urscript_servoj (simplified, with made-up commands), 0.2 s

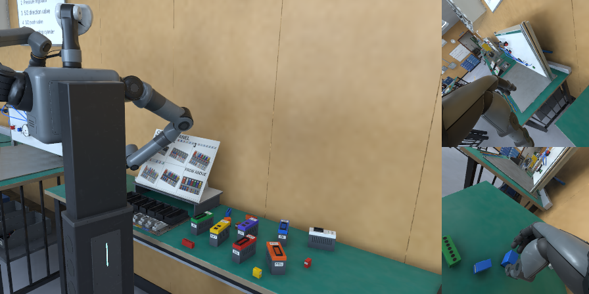R joints -11 65 -44 104 -5 -26 73, 407 -336 43, -1 1 -100, 100 5 -1, 34, tips 16 21 124, 26 72 124, 6 71 125, -13 40 66. L joints 107 40 -75 76 -102 81 -120, 605 -52 551, 0 0 -100, -100 0 0, 96, tips 17 13 122, 29 -106 123, 6 -107 125, -18 -107 121. Torso joints 813. Base. Camera -1193 458 694, 70 -67 -24, -68 -73 4
right: servoj([-0.1977, 1.1427, -0.7685, 1.8156, -0.0886, -0.4549, 1.2656])
right: rq_move(164)
right: set_thumb([0.016, 0.021, 0.124])
right: set_index([0.026, 0.072, 0.124])
right: set_middle([0.006, 0.071, 0.125])
right: set_ring([-0.013, 0.040, 0.066])
left: servoj([1.8637, 0.7030, -1.3083, 1.3306, -1.7768, 1.4078, -2.0902])
left: rq_move(0)
left: set_thumb([0.017, 0.013, 0.122])
left: set_index([0.029, -0.106, 0.123])
left: set_middle([0.006, -0.107, 0.125])
left: set_ring([-0.018, -0.107, 0.121])
set_torso([0.813])
set_base([0.000, 0.000, 0.0000])

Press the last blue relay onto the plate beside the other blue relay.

right: servoj([-0.1939, 1.1170, -0.7706, 1.7888, -0.1005, -0.4505, 1.2616])
right: rq_move(184)
right: set_thumb([0.016, 0.025, 0.124])
right: set_index([0.026, 0.068, 0.124])
right: set_middle([0.006, 0.066, 0.125])
left: servoj([1.8637, 0.7038, -1.3082, 1.3318, -1.7769, 1.4079, -2.0897])
set_base([0.000, 0.000, -0.0002])
